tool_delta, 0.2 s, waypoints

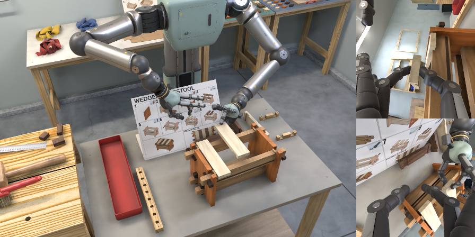R 2 915 1096, 57 82 5, 82 -57 0, 22, tips 0 -21 145, 23 103 129, 0 18 147, -23 102 129. L 159 938 1048, -46 -15 -88, -5 99 -15, 9, tips 0 14 144, 23 -89 140, 0 -13 146, -23 -84 143. Base. Camera 1995, -2 65 76, 100 3 0

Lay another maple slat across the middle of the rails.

R500500500499500499499t500500500r500500500 L486517506500500500491t500472484i500500500m500541471r500495497 B499501500
